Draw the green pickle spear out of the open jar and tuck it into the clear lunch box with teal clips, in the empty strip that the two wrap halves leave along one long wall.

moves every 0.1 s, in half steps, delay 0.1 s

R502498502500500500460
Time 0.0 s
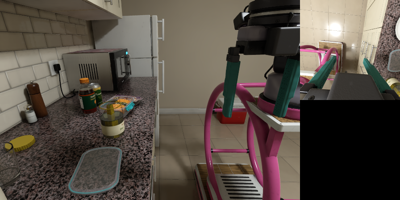C522 R548535314500600500400500505080e605411364

R496498506498506500460
R486500512498514500460
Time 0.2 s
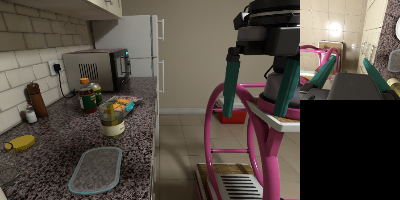C522 R547536315500600500400500507080e605411364

R469502525496530502500
R449504540492550502460
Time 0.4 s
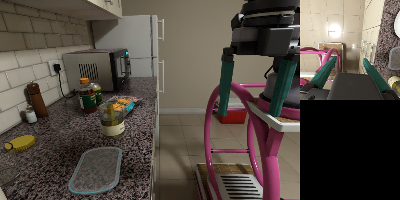C522 R544536317500600498401500517047e604411365

R432506554490566504481
R418510563490576506500
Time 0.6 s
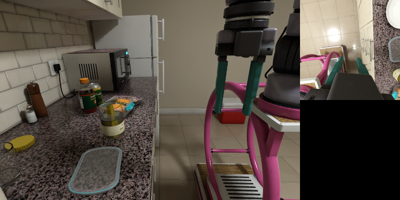C522 R537537322498600495408500540028e602411365

R410510569490582508500
R408508571490586508500
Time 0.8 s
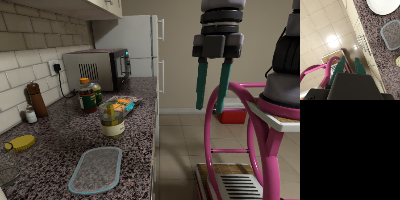C522 R524539332492599492430500572028e599412365

R410510573490586510500
R410510573494584514500
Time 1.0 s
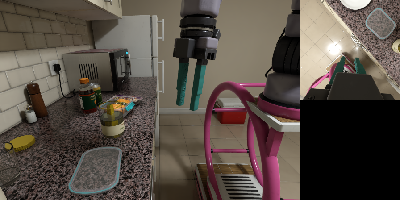C522 R517540337488599492450500586028e595413364

R408508573496584514500
R408508573498584514500
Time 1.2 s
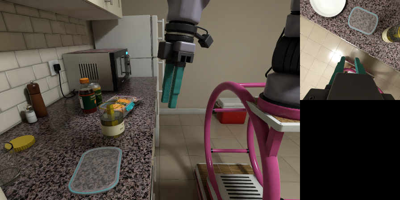C522 R507541345481598496479500598028e591414362

R410510575500584514500
R412510577502584514500
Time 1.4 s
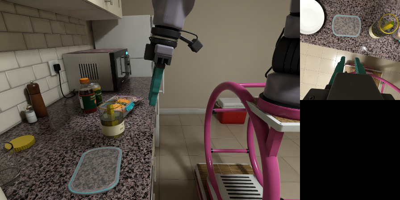C522 R497542353476597503510500599028e586417358

R412508577504584514500
R412508577506584514500
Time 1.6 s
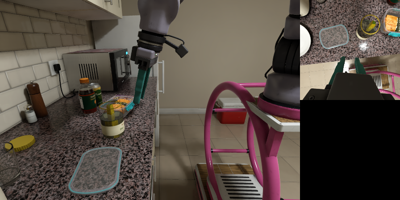C522 R487543362474596512540500591028e579421351

R416510575508582512500
R422512572510578510500
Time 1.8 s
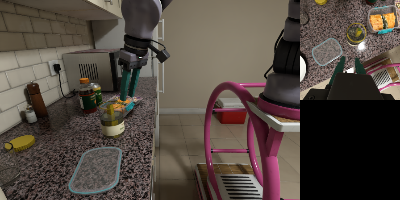C522 R478545370476594522566499575028e572428343

R434514562510568510500
R450514550508554508500
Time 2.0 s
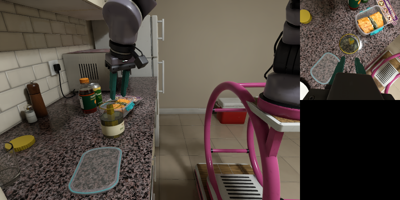C522 R470547377480593532584499555028e564437336

R467510535504538504500
R481506523502522502500
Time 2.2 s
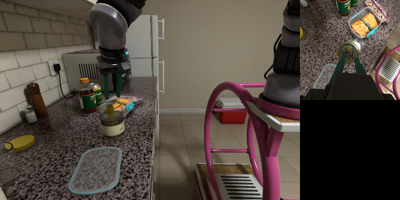C522 R466548380484592536591500542028e558443333

R490502512502510502500
hold
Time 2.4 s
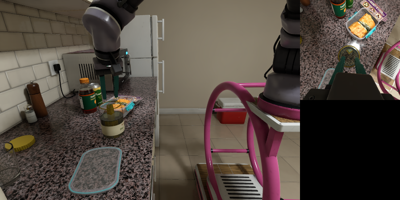C522 R464549382485591538593500537028e557445332

hold
hold
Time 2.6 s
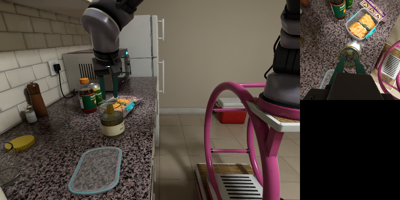C522 R464549382485591538593500537028e556446332

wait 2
R504496502
hold
R504496502
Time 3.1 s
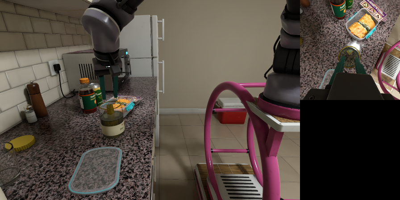C522 R465549382485591538593500537028e557445332

hold
hold
R502498502
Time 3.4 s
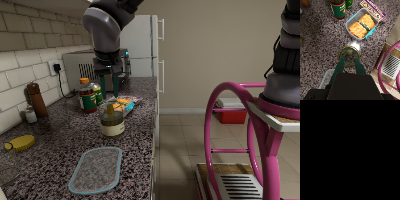C522 R465548382485591538593500538028e557445332

R500502504
R500508504
R498516506
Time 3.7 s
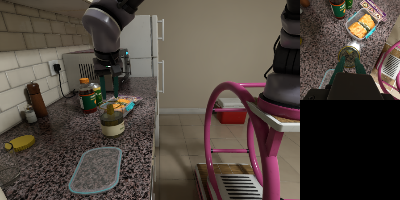C522 R464549382485591538593500538028e556446332

R498524506
R496526510
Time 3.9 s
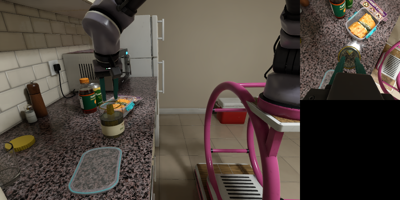C522 R464551383485591538593500537028e555447332

R496524512
R498522514
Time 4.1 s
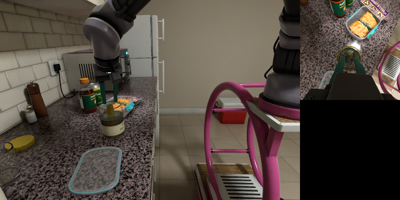C522 R463555384485591538593500538028e553449332

R498524512
R498524512
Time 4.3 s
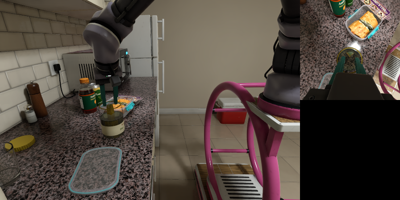C522 R463558385485591538593500538028e551450332

R498522512
R498522512
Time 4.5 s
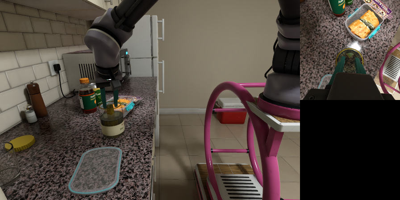C522 R462561386485591538593500537028e550452333

R498520510
R498514508
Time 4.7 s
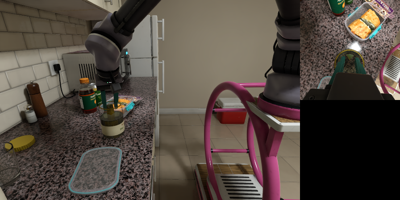C522 R462563387485591538593500537028e548453333

R500508506
R502504504
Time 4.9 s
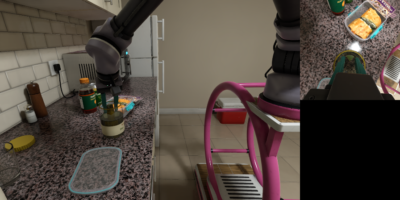C522 R462564388485591538593500538028e548454333

R502500502
hold
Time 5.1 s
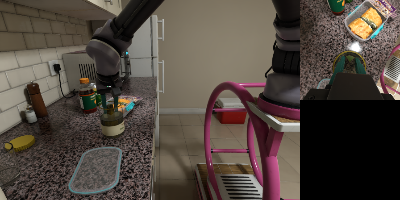C522 R462565388485591538593500538028e547454333

R502496502500502500497
R502496502500502500496
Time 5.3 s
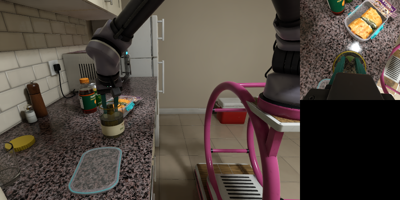C522 R462565388485591538593500537028e547454333

hold
hold
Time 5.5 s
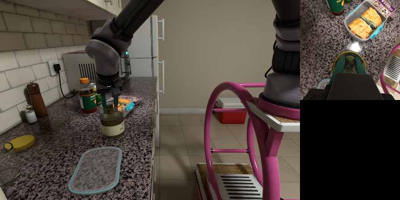C522 R462565388485591538593500537026e547454333

hold
R502498502500500500497
R502498502500500500496
R502498502500500500508
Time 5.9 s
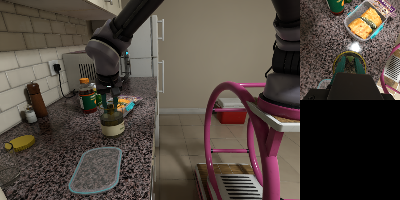C522 R462565388485591538593500537025e547454333

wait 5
R504488498
R506476496
